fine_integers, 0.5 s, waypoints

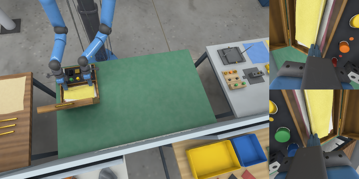R 546 -277 44, 47 0 -88, 88 1 47, 3. L 545 -78 46, 46 1 -89, -89 0 -46, 3. Base. Camera 1038 120 1166, -32 13 -94, 20 98 7
54589,-27735,4399,19365,19580,4863,312,54539,-7760,4576,-19503,19475,-4740,265,0,0,0

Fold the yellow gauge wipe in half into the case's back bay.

53178,-27648,4599,19399,19712,4796,562,54107,-7875,4376,-19440,19412,-4819,571,-1,23,0
